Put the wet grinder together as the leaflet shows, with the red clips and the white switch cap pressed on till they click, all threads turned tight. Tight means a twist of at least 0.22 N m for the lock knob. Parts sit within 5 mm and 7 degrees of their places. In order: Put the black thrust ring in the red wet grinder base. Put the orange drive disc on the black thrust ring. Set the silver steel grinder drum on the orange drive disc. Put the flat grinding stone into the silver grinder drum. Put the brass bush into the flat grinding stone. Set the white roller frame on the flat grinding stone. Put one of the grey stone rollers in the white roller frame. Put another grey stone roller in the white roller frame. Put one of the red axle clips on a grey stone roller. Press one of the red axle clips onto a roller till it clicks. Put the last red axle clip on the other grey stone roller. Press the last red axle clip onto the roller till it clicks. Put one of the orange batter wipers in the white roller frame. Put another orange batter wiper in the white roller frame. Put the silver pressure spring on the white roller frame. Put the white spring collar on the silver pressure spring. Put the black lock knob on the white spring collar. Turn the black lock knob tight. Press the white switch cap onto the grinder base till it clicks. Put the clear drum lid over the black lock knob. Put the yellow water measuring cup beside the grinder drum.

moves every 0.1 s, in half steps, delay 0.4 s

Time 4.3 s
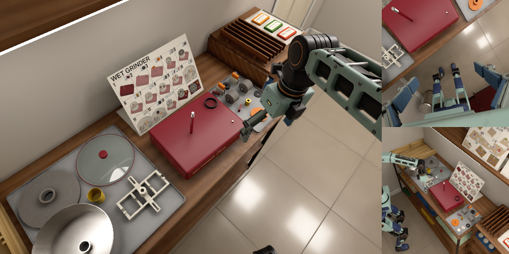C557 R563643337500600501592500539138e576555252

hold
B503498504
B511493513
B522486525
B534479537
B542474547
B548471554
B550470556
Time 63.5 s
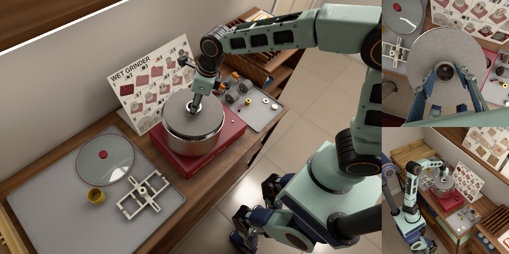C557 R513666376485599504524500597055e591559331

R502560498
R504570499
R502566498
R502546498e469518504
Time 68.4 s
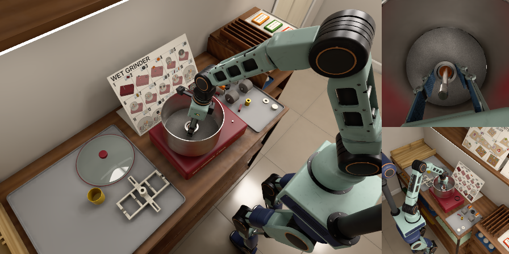C557 R512698376486599504523500597055e574569336

hold
hold
hold
R500502500
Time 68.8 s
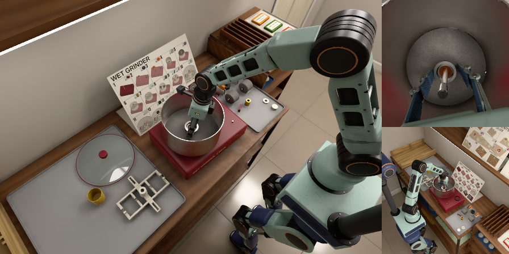C557 R512698376486599504523500597068e575569336

hold
R498502500
hold
R500500498
hold
R500492500
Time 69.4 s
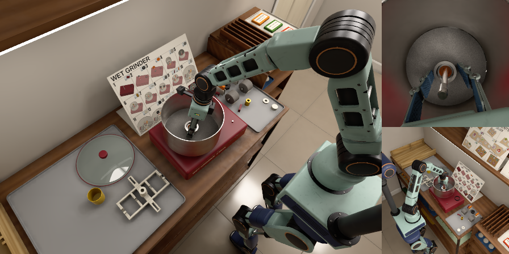C557 R512698376486599504523500597068e574569336

R500478502
R500450502
R502420502
R507400505
R516392514
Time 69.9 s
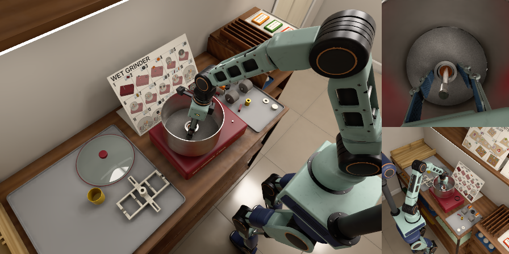C557 R512698375486599504523500597068e574569336

R531404527498500498495
R549430541499502496500
R567464556499502496493
R581488570499500496500
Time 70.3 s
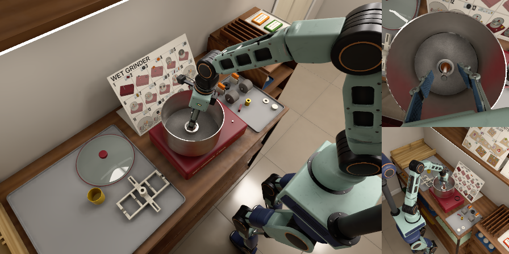C557 R513682376486599504524500597068e583563333

R592506578499500494494
R592520576497502492500
R590534575499502492495
R587548571499500494500e487514533
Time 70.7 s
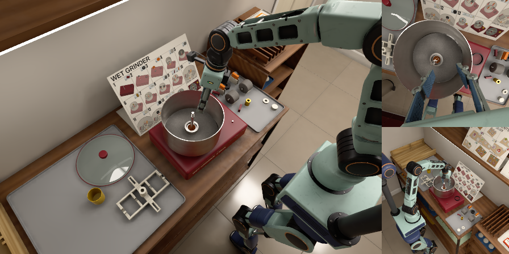C557 R523667384487599503524500597059e593559333

R582562566499500494496
R576572563499502494500
R574578561499502494496
R575580559
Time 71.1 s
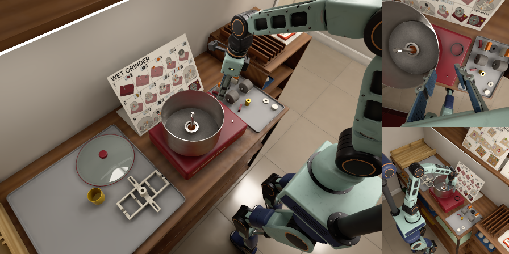C557 R543670401492600502525500597048e596559339

R573580559501500496500
R573578559501500494500
R567576556
R563570551500502498500
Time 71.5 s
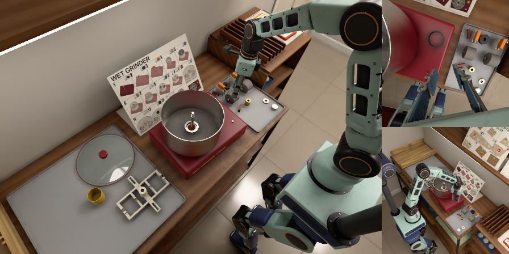C557 R560685415496600500525501597041e591564350

R553556542
R534538529502500498500
R518520515
hold
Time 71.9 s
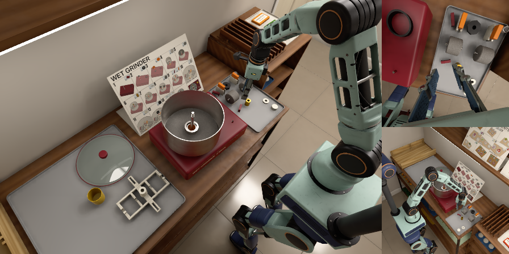C557 R575703427499600499525501597040e589573365

R502500500
hold
hold
R502510502
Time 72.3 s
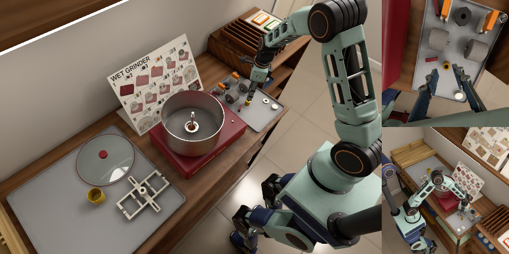C557 R584712434500600500526500597040e590579374

R502522502
R502534502e490520517
R500540500e487524518
R500536500
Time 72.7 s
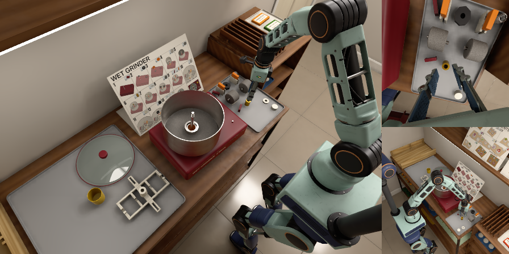C557 R584712434500600500526500597040e590579374

R500526500
R500512500
hold
hold
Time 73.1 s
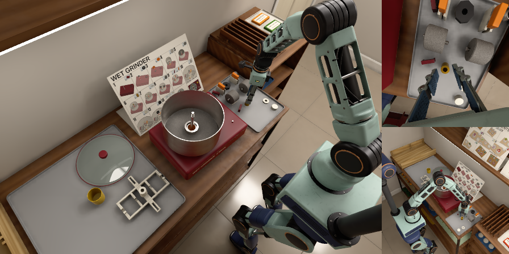C557 R584720435500600500526500597040e588583377

R500500500500500500472
hold
hold
hold
hold
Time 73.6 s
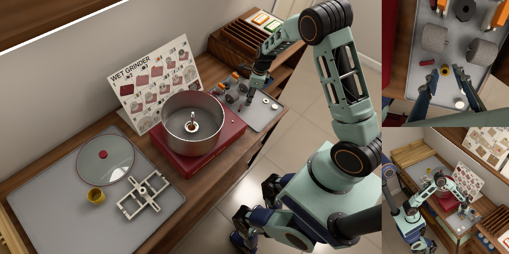C557 R584722435500600500526500597040e588585379

hold
hold
hold
R498484498
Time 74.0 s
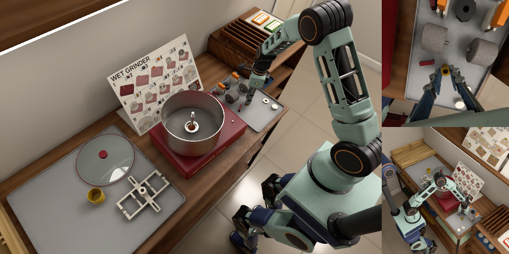C557 R584722435500600500526500597023e588585379

R495466495
R480440485
R464422471
R447414458
R435414446
R429416444
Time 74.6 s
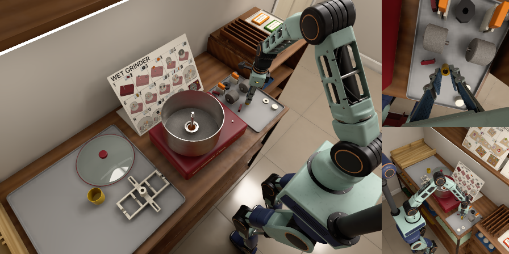C557 R584719434500600500526500597023e589582377

R429418442
R429418444
R427418443
R429420444498500498500
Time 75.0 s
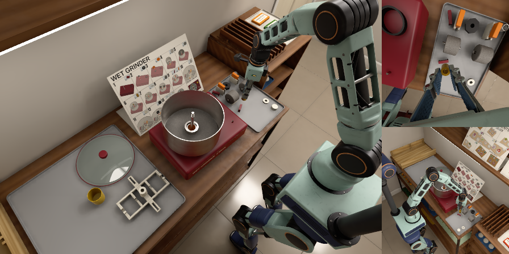C557 R573701426500600501526499597023e588572363

R429420444e505482448
R425420441
R424428439
R418442434
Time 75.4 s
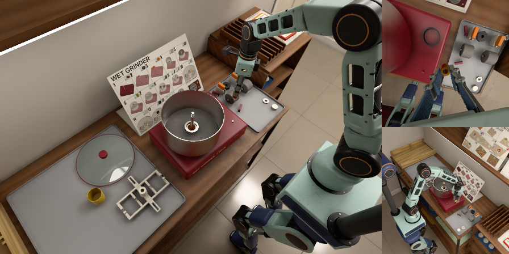C557 R558683413500600501526499597023e590564348

R413458429
R408474424
R406488424
R415498432
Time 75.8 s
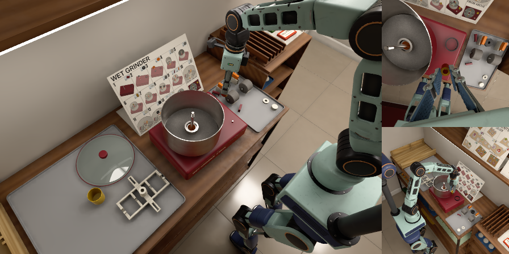C557 R542666400501600500526499597023e591560338

R429502442
R455508463500500500500
R476512483
R493510495
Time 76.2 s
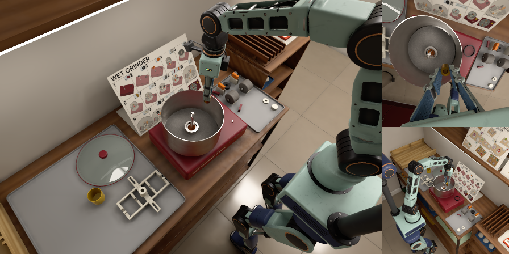C557 R522660384501600500526500597023e587562333

hold
hold
R500498500
hold
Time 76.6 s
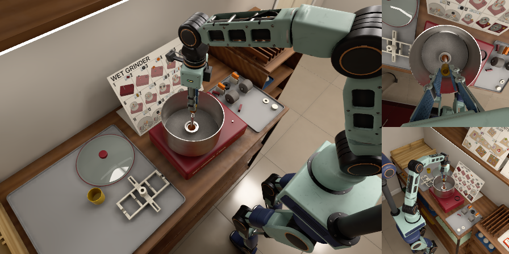C557 R511661376502600500526499597023e581564332

hold
hold
hold
R500498500
hold
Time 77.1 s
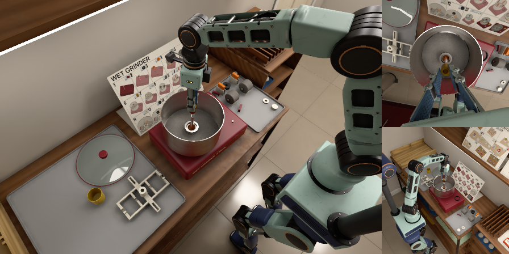C557 R511661375502600500526500597023e581564332

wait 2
R500506500
R502514500
R502516500
R502514500500500502500
R500512500
R500510500
hold
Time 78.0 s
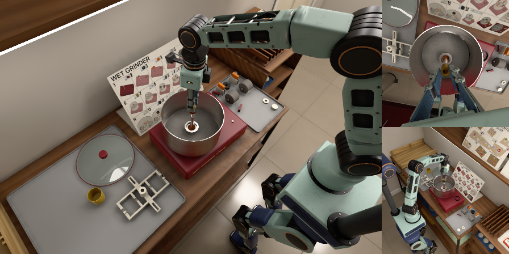C557 R511663375502600500526500597023e580565332

hold
hold
R498510498
R500520498
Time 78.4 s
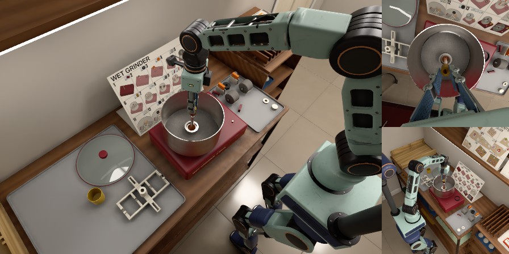C557 R511665376501600500526500597023e580565332

R500526498e486508496
R500524498
R498514498
hold
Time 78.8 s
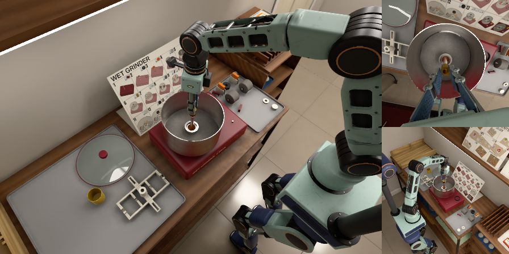C557 R511667376501600500526500597023e580565332

R498500498
hold
R498502498
R498516498
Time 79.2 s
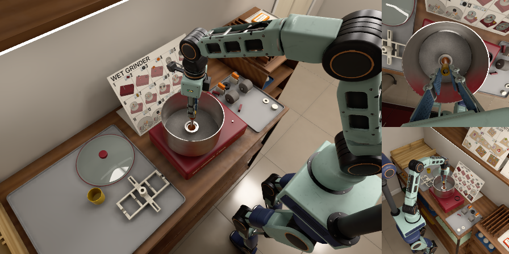C557 R511671376501600500526500597023e578566331

R498534498
R498558498
R500574498
R500578498
R498568498
R500548498
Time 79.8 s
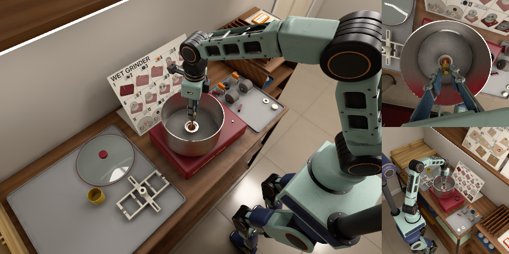C557 R511675376501600500526500597023e576567332

R500530498
hold
R500504498
hold
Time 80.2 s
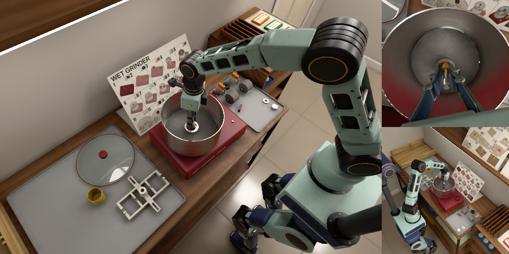C557 R511690376501600500526500597023e570572334

hold
R500502498500500498514
hold
hold
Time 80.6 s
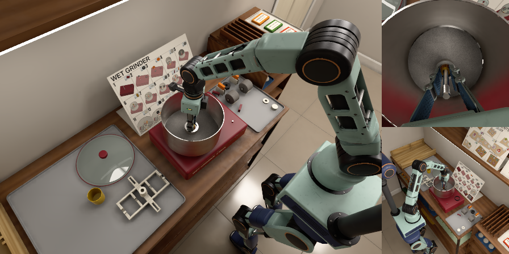C557 R511694376501600500526500597023e569573335

R500504500
hold
hold
hold
hold
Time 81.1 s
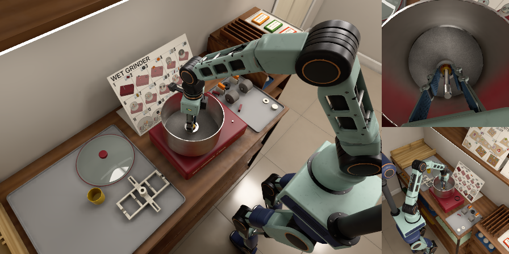C557 R511694375501600500526499597036e569573334

R500490502
R500472502
R500438502
R500412500
R500402500
R498408500
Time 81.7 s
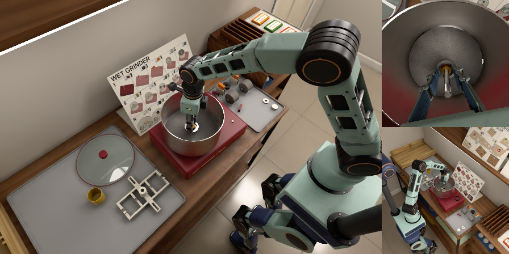C557 R511692375501600500526500597037e569573334

R493430491498500500500
R485456478498500500503
R466480455
R449496432500498498504
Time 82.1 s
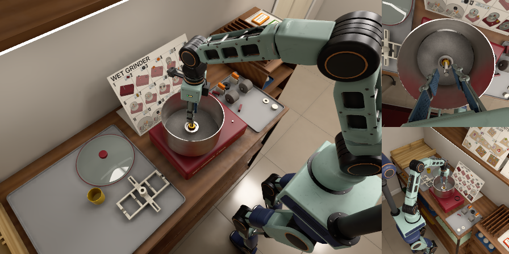C557 R511674375501600500526499597037e576567332

R435506414e467518465
R430510405500498500500
R430520405
R434534410500498502504
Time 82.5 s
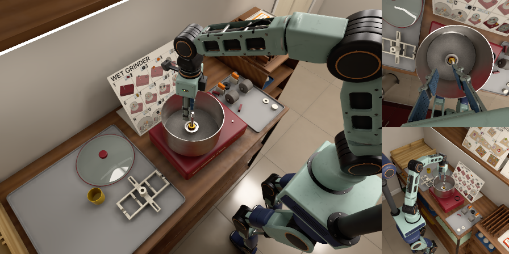C557 R506665369501600499526500597041e579566330

R437552414
R442566423
R449580432500498502500
R452588437
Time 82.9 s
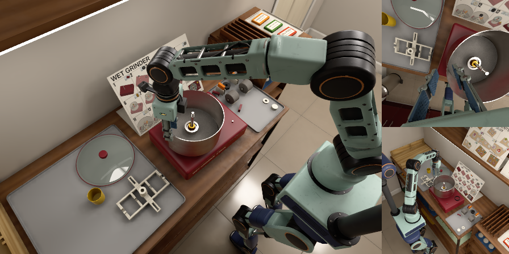C557 R491669349502600500525500597043e570570323

R456590437
R456592439
R459586444
R464574453
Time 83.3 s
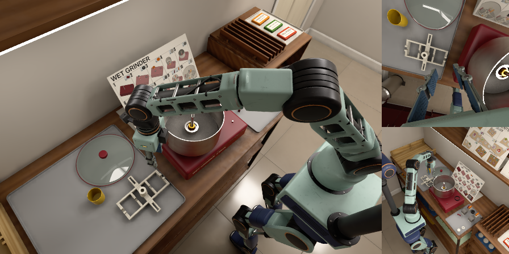C557 R479684332501600500523500597045e560580318

R473556464
R481534477
R491514491
hold
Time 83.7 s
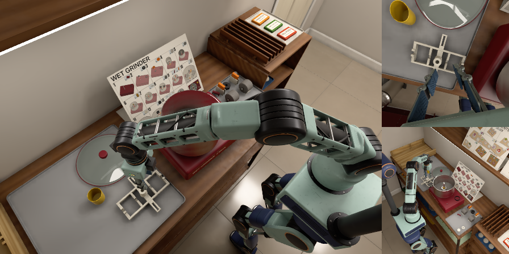C557 R470703319501600500523500597045e549594312

hold
hold
R497512504
R495524505e493516495
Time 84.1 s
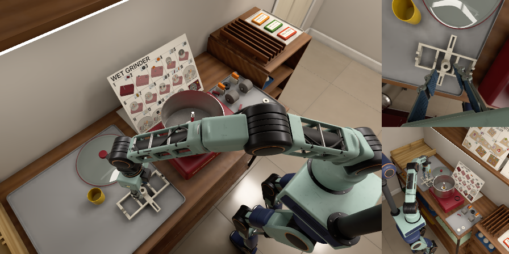C557 R467709315501600500523500597045e545602310

R497540506
R500546502
R500542500
R500530500
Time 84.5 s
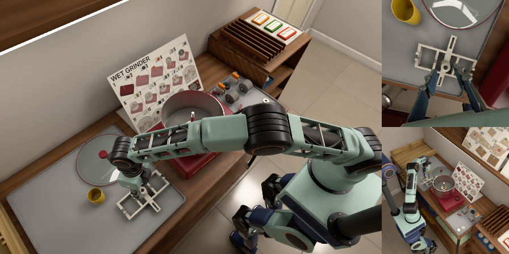C557 R466711316500600500523500597045e545602310

R500514500
R500504500
hold
hold
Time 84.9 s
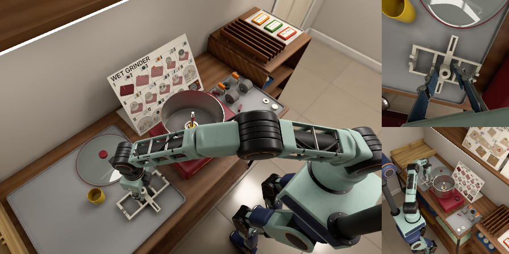C557 R466719316501600500523500597045e542607310

R500500500500500500471
hold
hold
hold
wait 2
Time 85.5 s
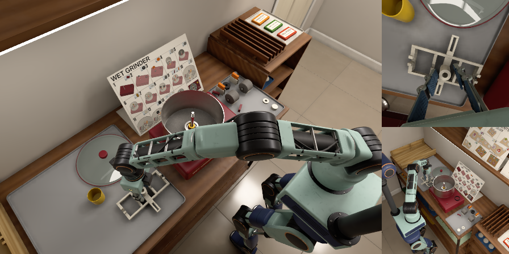C557 R466721316500600500523500597045e542608310

hold
hold
R500484500
R500464502
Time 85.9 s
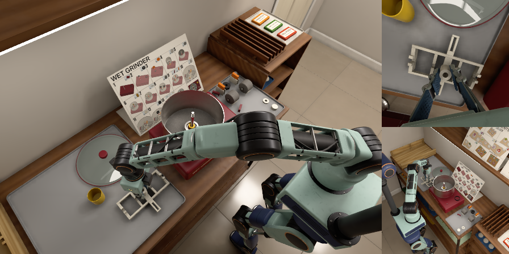C557 R466721316500600500523500597027e542608310

R501432504
R507406511
R516388518
R520382527
R522380531
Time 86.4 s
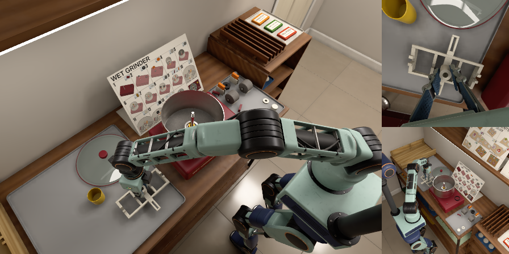C557 R466715316500600500523500597027e543606310

R524382532
R526384532
R529386540500502498500
R541400556e544454516
